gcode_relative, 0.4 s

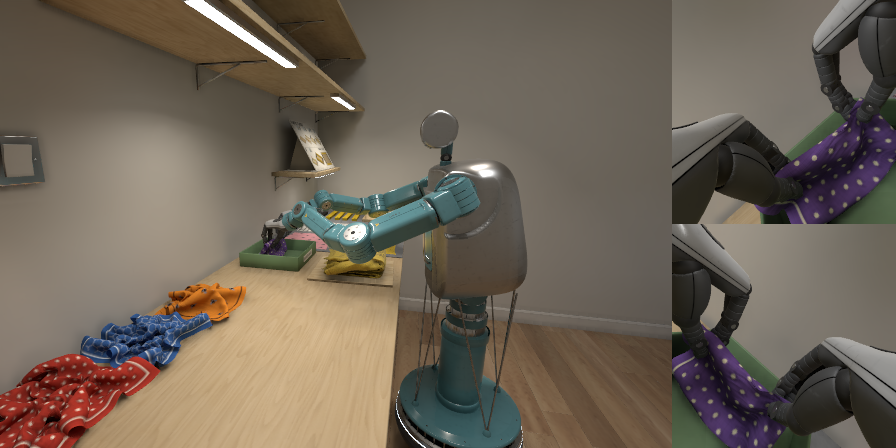R 734 -51 870, 33 20 -93, 92 16 36, 1, tips 15 42 123, 20 56 125, 4 59 125. L 739 58 861, 33 -19 -93, -92 16 -36, 0, tips 15 -38 126, 20 -53 126, 5 -52 126. Base. Camera 243 1209 1220, 20 -95 -22, -98 -21 1

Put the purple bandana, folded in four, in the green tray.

T1 G91 G1 X-23.4 Y0.3 Z-19.3 A0.0 B6.4 C0.0 S0.0
T2 G91 G1 X-20.9 Y0.7 Z-16.5 A0.2 B6.5 C0.1 S0.0
